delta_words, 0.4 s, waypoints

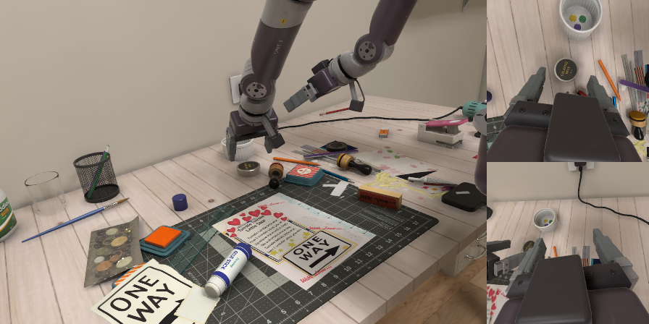R 125 229 894, -62 56 55, 67 1 75, 94. L -17 309 787, -15 84 51, 96 0 29, 83. Camera 378, -4 39 92, 99 11 0

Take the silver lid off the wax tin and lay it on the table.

R left 5 up 3 away 6 tipaway 2 tipleft 2 L up 1 tipaway 0
